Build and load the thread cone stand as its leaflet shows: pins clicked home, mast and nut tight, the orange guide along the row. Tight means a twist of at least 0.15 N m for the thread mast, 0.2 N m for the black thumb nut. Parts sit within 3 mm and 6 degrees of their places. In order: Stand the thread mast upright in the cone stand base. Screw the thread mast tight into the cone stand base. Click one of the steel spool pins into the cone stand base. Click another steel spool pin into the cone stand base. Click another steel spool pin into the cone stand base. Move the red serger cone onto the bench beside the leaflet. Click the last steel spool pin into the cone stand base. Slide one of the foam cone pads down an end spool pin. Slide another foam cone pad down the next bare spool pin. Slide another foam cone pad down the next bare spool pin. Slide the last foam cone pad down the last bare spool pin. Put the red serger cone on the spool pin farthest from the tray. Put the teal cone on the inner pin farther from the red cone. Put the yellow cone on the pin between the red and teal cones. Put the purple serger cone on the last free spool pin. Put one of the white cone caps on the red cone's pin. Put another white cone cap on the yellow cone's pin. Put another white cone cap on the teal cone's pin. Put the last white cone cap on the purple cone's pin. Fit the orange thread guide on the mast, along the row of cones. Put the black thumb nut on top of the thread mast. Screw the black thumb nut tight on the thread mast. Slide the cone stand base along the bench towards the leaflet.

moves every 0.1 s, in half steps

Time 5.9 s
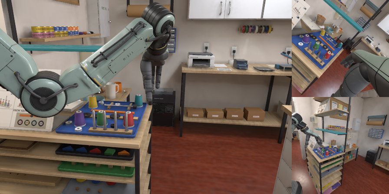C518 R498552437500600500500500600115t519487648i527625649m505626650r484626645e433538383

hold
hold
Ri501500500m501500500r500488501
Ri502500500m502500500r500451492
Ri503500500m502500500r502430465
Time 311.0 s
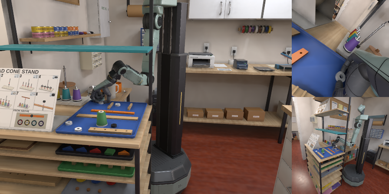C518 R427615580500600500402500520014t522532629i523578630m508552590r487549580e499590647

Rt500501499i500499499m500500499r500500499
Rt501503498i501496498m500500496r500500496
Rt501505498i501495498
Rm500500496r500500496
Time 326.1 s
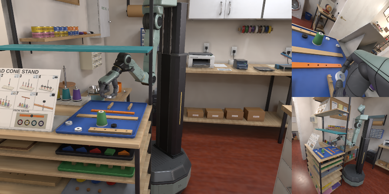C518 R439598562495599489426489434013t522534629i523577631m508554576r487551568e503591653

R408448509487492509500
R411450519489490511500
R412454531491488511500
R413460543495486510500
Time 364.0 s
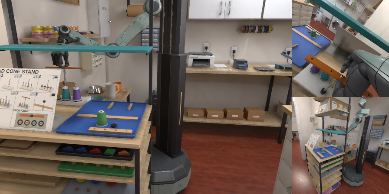C518 R366564606508600496486497401017t522531629i523581631m508553587r487548578e439540652

Rr500500502
hold
R502498500t500502500i500498500
R506484500t500505500i501495500
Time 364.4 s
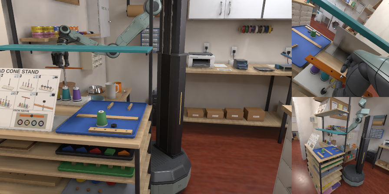C518 R366563606508600496486497401015t523532629i523580631m508553589r487548580e439540652

R516470499496498500500i501495500
R544474498488494499500i501495500
R576484500480492498500t500502500i501495500
R596490500474490496500i500495500
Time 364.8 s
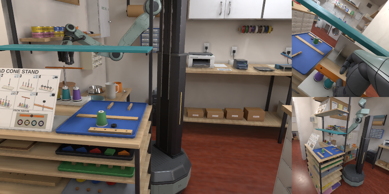C518 R378558605508598485490486401007t523537629i524573631m508553589r487548580e445545654

R604490498472490496500t500502500i500495500
R606492497471490494500t500503500i500495500
R606492495471488494500t500503500i501495500
R606496491474486500500t500504500i501495500
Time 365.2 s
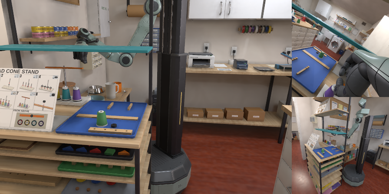C518 R402555603511593465498465406001t523540629i525566631m508553589r487548580e461556659

R605502485475486508500t500504500i501495500
R602510476477486516500t500505500
R598514468480484522500t500505500
R593520458482486526500t500505500
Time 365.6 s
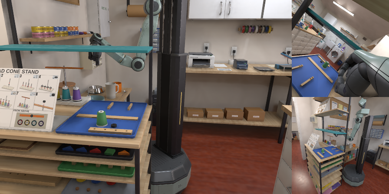C518 R423557597502587452514452414000t523545629i526563631m508553589r487548580e483565660

R588526451484490523500t500505500
R579528439489494513500t500501499i500499499
R572530428492498505500t500502498i500497498m500500498r500500498
R564530423494500496500m500500496r500500497
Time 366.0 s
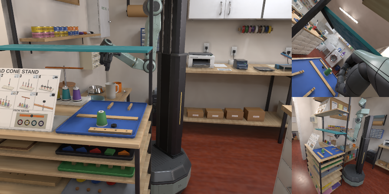C518 R440563582496584446522448418000t522547629i525562631m508553588r487548578e503568662

R560530421493504493500r500500496
R558532419493504493500m500500496r500500497
R560532419495504492500r500501497
R560530419495506490500m500500498
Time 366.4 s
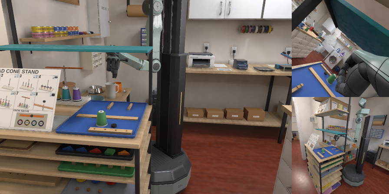C518 R454570564499583444516444418000t522547629i525562630m508553584r487549574e511568665

R557530417493506491500m500500499
R559532417493504493500
R558532419495504492500m500500499
R553532417497506492500i500499499
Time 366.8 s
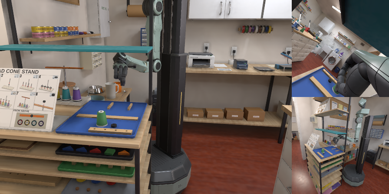C518 R467577545502581442510442419000t522547629i525562630m508553583r487549574e512568666

R549534412499506492500
R537538407505504494500
R520542404514504497500
R502544402524502498500
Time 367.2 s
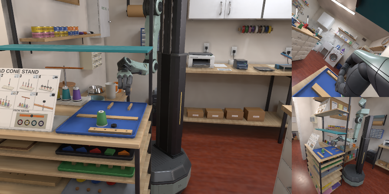C518 R473585528503584446505446416000t522547628i525563630m509553582r487549574e506568657

R484546403530502500500t500501499
R471542412534500501500
R464540423534500503500
R460536431532500503500
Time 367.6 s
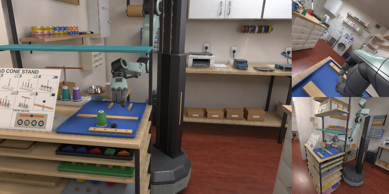C518 R468596509503595469506469405000t522547628i525563630m509553582r487549574e495563633

R461532439530500504500
R463528445528500504500
R468526450526500504500
R472524454524500502500
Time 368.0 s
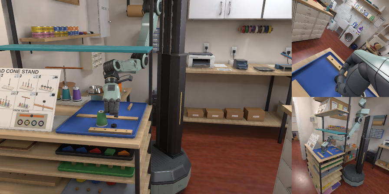C518 R460604497501600493507493400000t522547628i525563630m509553582r487549574e487551612

R479526466516500503500
R486528479510500503500
R491520493
hold
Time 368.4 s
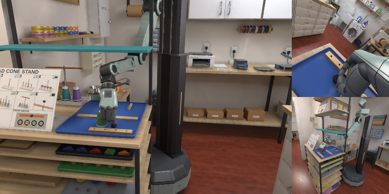C518 R457609493500600500507500400000t522547628i525563630m509553582r487549574e483543601

Rt500502499
hold
R500502500
R500508500
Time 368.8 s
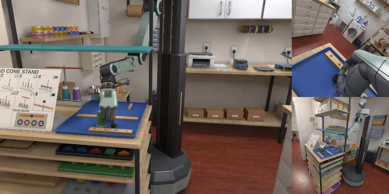C518 R457609493500600500507500400000t522547628i525563630m509553582r487549574e483543602

R502516502i500498499
R502516504
R502512504
R511508509
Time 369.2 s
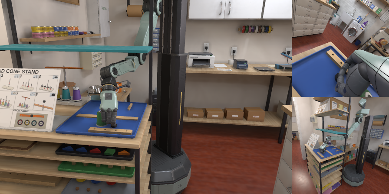C518 R458612493500600500507500400000t522547628i525562630m509553582r487549574e483544602

R519506516
R526506522t501504499i501496499
R528506524t501508497i501493497m500500499r500501499
R530506524t502510495i502491495m500500497r500501497
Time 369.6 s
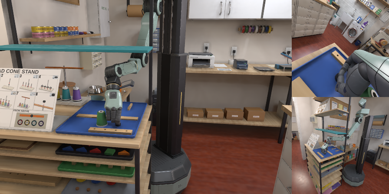C518 R462612497500600499507499400000t522548628i525562630m509553582r487550573e487548607

R530506524m500500496
R524502518r500501497
R515496513m500501497r500501497
R509488507t501505497i499495497m499500500r500500499
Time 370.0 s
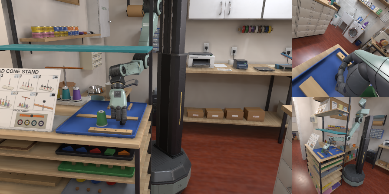C518 R467611501500600500507500400000t522548628i528561629m508553577r486551569e490552612

R502482502t500493500i497506500m500499506r500498505
R500484500t500483502i497519502m500498509r500498509
Rt500481501i498520501m500499509r500498508
Rt500487501i497517501m500501506r500499506
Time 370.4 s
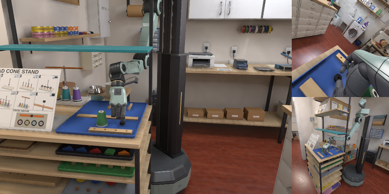C518 R467609501500600500507500400012t522534629i525577631m508551586r487549577e490552612

Rt500494500
hold
R500500500500500496500
R500500498501498492500
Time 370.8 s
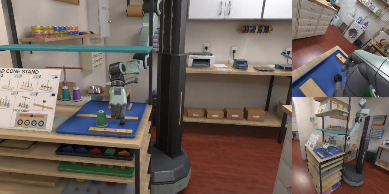C518 R468609501501600500507500400022t522528629i523585631m508553589r487548580e490552612

R498500498503494486500
R496498498502494480500
R496498496502494476500
R496500496502492476500
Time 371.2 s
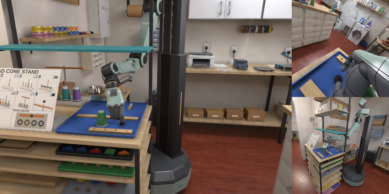C518 R468608501517598502512500401022t522528629i523585631m508553589r487548580e485548608

R496500498503494482500
R498498498501496488500
R500498500499498492500
hold
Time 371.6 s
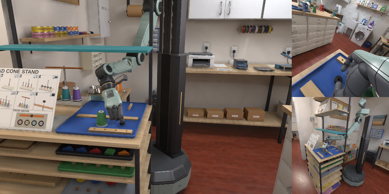C518 R468608501526597504515500401022t522528629i523585631m508553589r487548580e481545605

hold
hold
R500514500
R500528500
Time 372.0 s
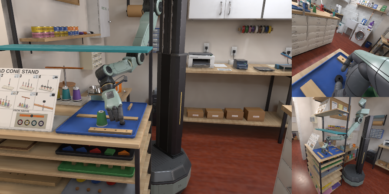C518 R468610501526597504515500401022t522528629i523585631m508553589r487548580e481545605

R500530500
R500524498
R500514498500500500500
hold
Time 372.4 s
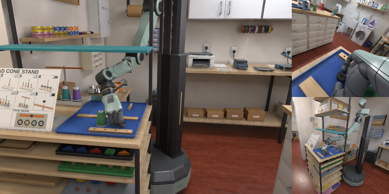C518 R468615500526596504515500401022t522528629i523585631m508553589r487548580e480543603

hold
R500500502t500502500i500498500
Rt500505500i500495500
hold
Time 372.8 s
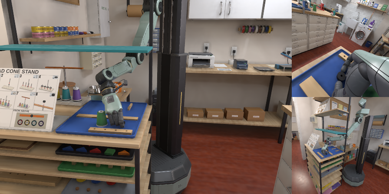C518 R468615501526597504515500401017t522531629i523582631m508553589r487548580e480544603

Ri501495500
Rt500502500i501495500
Ri501495500
Rt500502500i501495500
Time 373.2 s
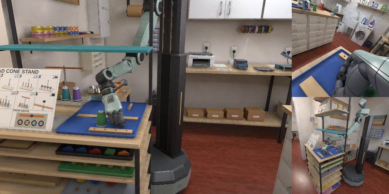C518 R468615501526597504515500401013t522533629i524577631m508553589r487548580e480544603

Rt500499499i500499499
Rt500502498i500497498m500500498r500501498
Rt500505498i500495497m500500496r500500496
hold
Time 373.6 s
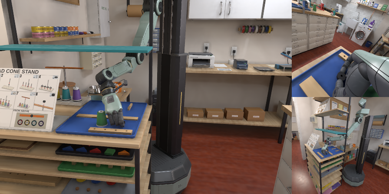C518 R468615501526597504515500401011t522534628i524575630m508553586r487548577e480544603

Rt500506499i501494498m500500496r500500496
Rt501506498i501493498m500500496r500500497
Rm500500496r500500497
Rm500500496r500501497
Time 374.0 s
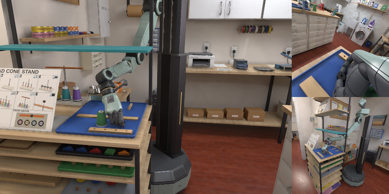C518 R468615501526597504515500401010t523535628i524575631m508553581r487548573e480544603

R500496500
R500482500m500500496r500501497
R498466502
R488460521496504500500m500501497r500501497
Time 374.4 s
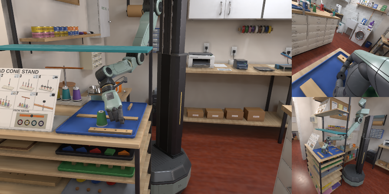C518 R467609501525597503515499401010t523535628i524575631m508553577r487550570e481544604

R477464542490510501500
R467472563486514501500
R462476573484516503500r500501499
R456478580484518503500
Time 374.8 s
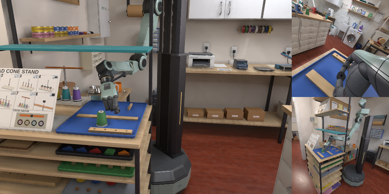C518 R460603515522597489504488401010t523535628i524575631m508554576r487551568e485556621

R453476586482520501500
R453474590482520501500
R453472592484520501500
R455466590486518501500
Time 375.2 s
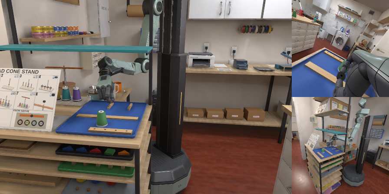C518 R449596534518595473489475404010t523535628i524575631m508554576r487551568e491564641

R455464588486518501500
R457462588488518501500
R461460587490516501500
R461456585492514503500
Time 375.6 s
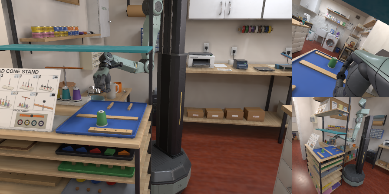C518 R441588550513592463478466409010t523535628i524575631m508554576r487551568e499567654

R463454585494514500500
R463452585494516500500
R463452583494514500500
R463452583494514500500
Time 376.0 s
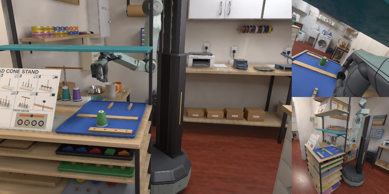C518 R431576571507589455467460415010t523535628i524575631m508554576r487551568e504568660

R461454583496514500500
R456456582500512500500
R450458578504512502500
R442462575510510501500
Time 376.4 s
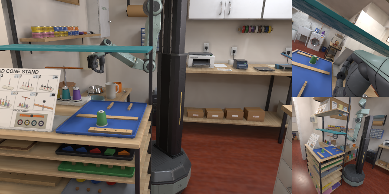C518 R423567587502589454460459418010t523535628i524575631m508554576r487551568e503568662

R436468573516508501500
R427470570520506500500
R423474564524504500500
R416478555526500498500i502492496
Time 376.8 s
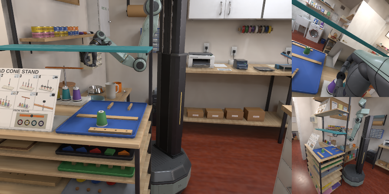C518 R407561603500594466456470415010t523536628i524575631m508554576r487551568e486566660

R410480547524496494500
R407482536521492490500t500504499
R405486522517488487500
R411490511515486485500
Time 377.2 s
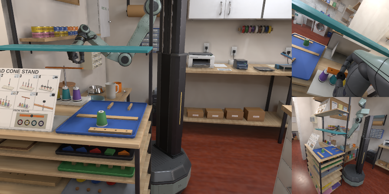C518 R385557612511598483461488409010t523535629i524575630m508554576r487551568e460555659

R422492504511488485500
R432494500509488487500
R437496495507488489500
R445500484505490492500
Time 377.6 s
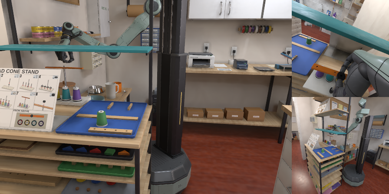C518 R372556612522597490469497405010t523535629i524575630m508554576r487551568e440541656

R458506473504494496500
R477510468502498500500
R494510470
R499504484500500502500
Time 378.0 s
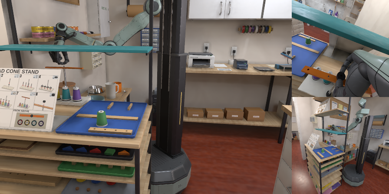C518 R366558606525596493472500404010t523535629i524575630m508554576r487551568e434535653

hold
hold
hold
R502504500498502500500
